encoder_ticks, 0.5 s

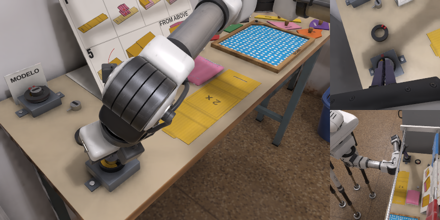R joints -9 92 -97 116 -118 95 115, 522 427 59, 49 10 -87, 19 -98 -1, 4. Torso joints 566. Camera 188 485 430, 69 -34 -64, -43 -90 2
1943,3099,949,3367,705,3132,3351,4,566

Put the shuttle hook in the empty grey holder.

1942,3092,938,3366,694,3126,3355,0,566
